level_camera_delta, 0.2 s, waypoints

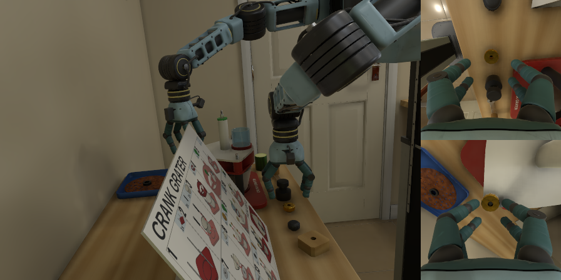R -95 259 858, 0 100 0, 77 0 -64, 36, tips 18 -26 131, 19 26 131, -19 26 131, -19 -26 131. L 160 365 757, 0 100 0, -99 0 10, 66, tips 18 41 131, 19 -41 131, -19 -41 131, -19 41 131. Base. Camera 414, -3 27 96, 99 10 0

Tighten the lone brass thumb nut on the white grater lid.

R511500496500422500499t500500500i500501500m500500500r500500500 L500500500500501499501t500500500i500499500m500500500r500500500 B500500500
